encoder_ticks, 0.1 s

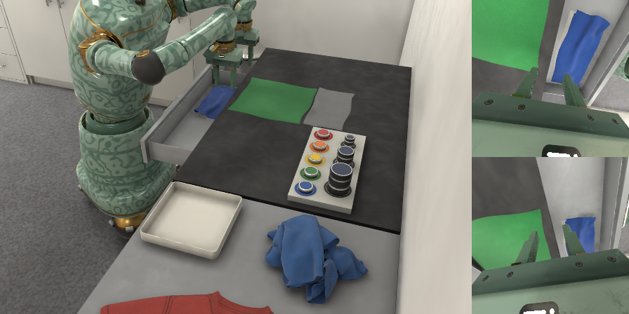R joints 127 32 -85 101 -122 125 -63, 564 -132 860, 0 -1 -100, -100 0 0, 45. L joints 127 19 -85 93 144 -122 27, 563 47 861, 0 0 -100, -100 0 0, 47. Torso joints 80. Base. Camera 1035 -1346 1553, -27 75 -61, 94 33 0
3488,2417,1084,3198,664,3466,1327,45,3494,2262,1078,3105,3691,664,2358,47,80,0,0,2048

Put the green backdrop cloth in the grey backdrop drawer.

3489,2416,1084,3197,664,3466,1327,45,3494,2264,1078,3106,3691,664,2358,47,80,8,-23,2048
